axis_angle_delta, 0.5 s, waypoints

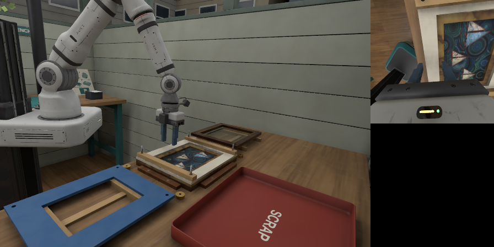R 497 -85 63, 0 0 -100, 71 -71 0, 48. Base. Camera 466 -892 351, 11 96 -26, 99 -10 5

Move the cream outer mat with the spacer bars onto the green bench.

position: 0.0 0.0 -2.7; rotation: -0.23 -0.97 -0.05 0.2
base: 0.0 0.0 0.0
